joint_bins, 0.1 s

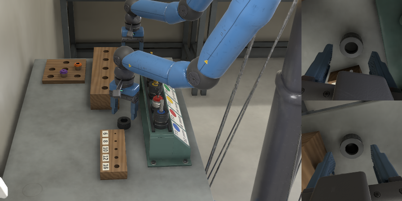R joints 42 25 57 0 -81 41, 450 -542 59, 0 0 -100, -99 -13 0, 67. L joints -39 18 66 0 -85 -73, 441 -75 59, 0 0 -100, -93 38 0, 67. Torso joints 837. Base. Camera 322 1204 947, 2 -84 -54, -100 -4 4

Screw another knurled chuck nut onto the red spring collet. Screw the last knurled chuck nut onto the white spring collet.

128 129 121 128 134 128 181 128 129 121 128 134 128 182 128 128 128 128
